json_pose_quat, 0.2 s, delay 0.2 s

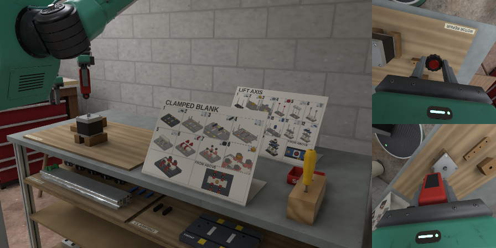R 488 60 303, -1 0 -100, 71 71 -1, 42. L 525 291 196, 1 0 -100, 17 99 0, 39. Base. Camera -552 -855 490, 89 37 -28, 39 -92 0
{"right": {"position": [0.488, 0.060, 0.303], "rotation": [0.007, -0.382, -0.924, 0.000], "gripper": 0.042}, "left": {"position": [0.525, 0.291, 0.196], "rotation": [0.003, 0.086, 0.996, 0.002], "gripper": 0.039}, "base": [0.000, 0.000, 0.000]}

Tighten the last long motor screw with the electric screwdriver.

{"right": {"position": [0.487, 0.060, 0.290], "gripper": 0.028}, "left": {"position": [0.525, 0.291, 0.195], "gripper": 0.020}}
